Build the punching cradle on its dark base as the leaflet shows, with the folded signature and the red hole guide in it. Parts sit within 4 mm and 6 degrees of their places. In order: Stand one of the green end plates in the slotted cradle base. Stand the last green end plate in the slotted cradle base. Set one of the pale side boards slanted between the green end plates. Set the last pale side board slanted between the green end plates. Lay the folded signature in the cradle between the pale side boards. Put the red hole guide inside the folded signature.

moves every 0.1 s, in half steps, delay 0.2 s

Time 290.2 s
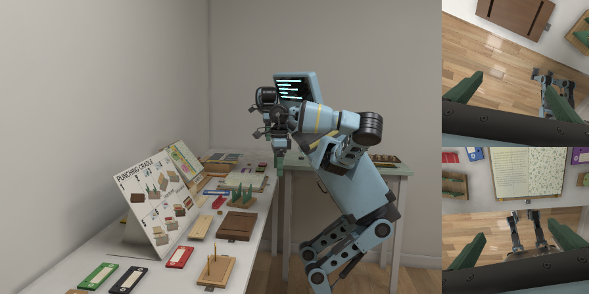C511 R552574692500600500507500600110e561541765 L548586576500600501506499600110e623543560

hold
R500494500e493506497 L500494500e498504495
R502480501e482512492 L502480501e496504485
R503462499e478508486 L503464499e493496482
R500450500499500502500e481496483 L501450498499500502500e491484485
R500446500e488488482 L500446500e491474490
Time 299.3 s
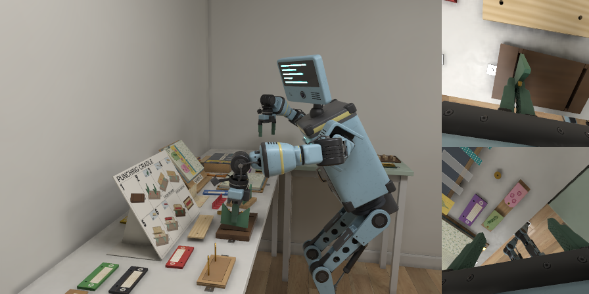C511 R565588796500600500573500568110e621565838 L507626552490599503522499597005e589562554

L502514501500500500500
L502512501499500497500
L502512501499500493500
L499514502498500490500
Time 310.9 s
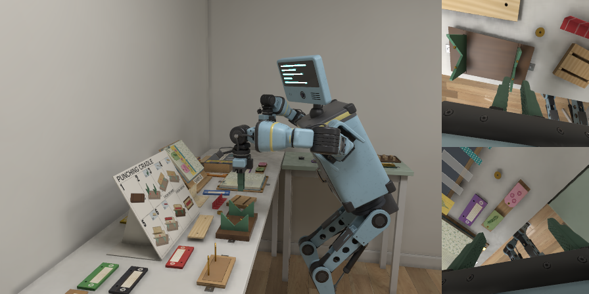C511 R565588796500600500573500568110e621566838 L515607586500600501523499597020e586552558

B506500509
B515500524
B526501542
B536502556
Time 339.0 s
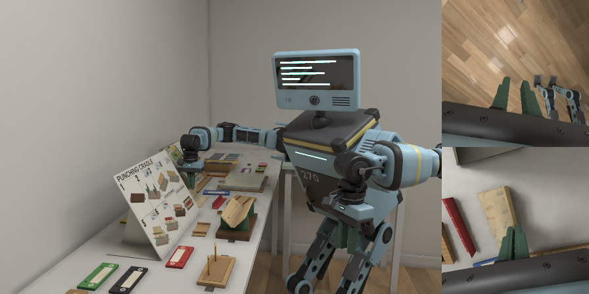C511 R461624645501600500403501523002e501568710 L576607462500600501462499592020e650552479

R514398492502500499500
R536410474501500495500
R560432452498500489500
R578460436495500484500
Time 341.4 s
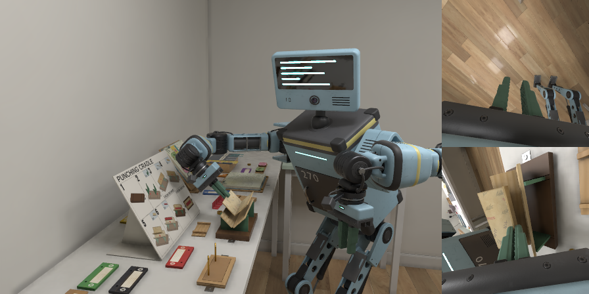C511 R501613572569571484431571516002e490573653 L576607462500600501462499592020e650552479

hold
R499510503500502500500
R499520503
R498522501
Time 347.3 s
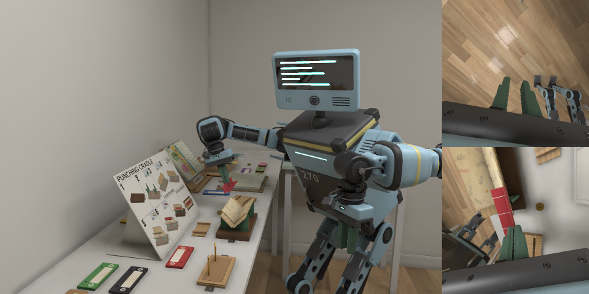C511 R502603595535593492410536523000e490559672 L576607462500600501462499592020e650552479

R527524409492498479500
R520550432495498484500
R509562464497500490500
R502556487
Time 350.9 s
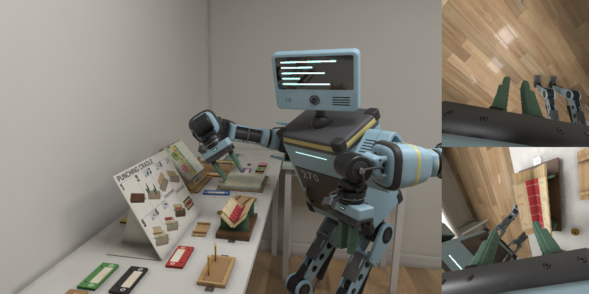C511 R506588571553584486419555520060e492556652 L576607462500600501462499592020e650552479

hold
hold
hold
hold
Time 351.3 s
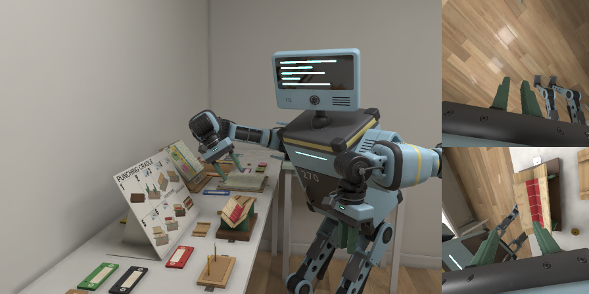C511 R506588571553584486419555520060e492556652 L576607462500600501462499592020e650552479

hold
hold
hold
hold
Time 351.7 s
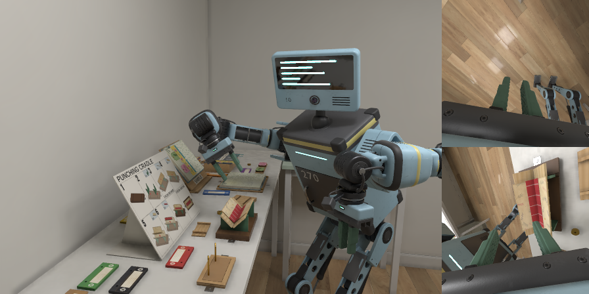C511 R506588571553584486419555520060e492556652 L576607462500600501462499592020e650552479

done
